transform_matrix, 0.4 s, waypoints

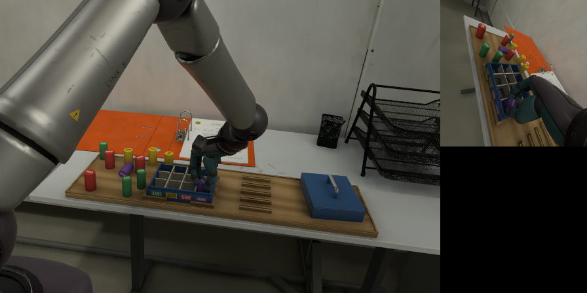R 552 -249 65, 3 0 -100, 80 60 2, 16, tips 15 30 125, 24 62 125, 6 61 126, -10 43 55, -22 42 50. Base. Camera -205 -222 538, 90 -7 -44, -4 -100 8
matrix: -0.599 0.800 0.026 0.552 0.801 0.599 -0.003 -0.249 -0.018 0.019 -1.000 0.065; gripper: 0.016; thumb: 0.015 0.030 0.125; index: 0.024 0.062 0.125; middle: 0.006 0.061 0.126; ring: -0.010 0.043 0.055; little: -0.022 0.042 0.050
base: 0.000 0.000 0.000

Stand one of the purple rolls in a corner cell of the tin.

matrix: -0.599 0.800 0.026 0.552 0.800 0.599 -0.003 -0.249 -0.018 0.019 -1.000 0.066; gripper: 0.021; thumb: 0.015 0.027 0.125; index: 0.024 0.065 0.125; middle: 0.006 0.065 0.126; little: -0.021 0.041 0.051
